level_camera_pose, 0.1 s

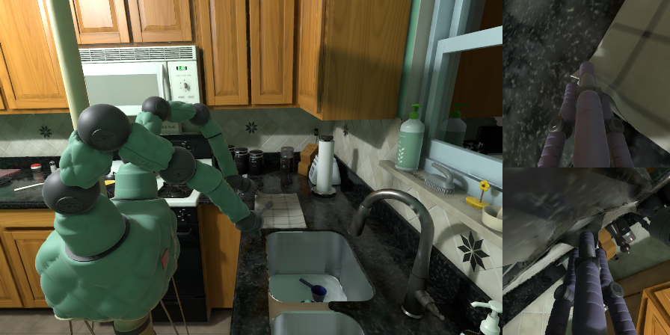R 17 582 1046, 20 50 84, -95 -12 29, 15. L 17 577 1382, 46 53 71, 77 15 -62, 19. Camera 842, -1 30 95, 100 2 0
R504645512520550584405488529015 L504644595546553571577515438019

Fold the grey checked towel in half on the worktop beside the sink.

R503642507520550584405488529015 L501640590546553571577515438019
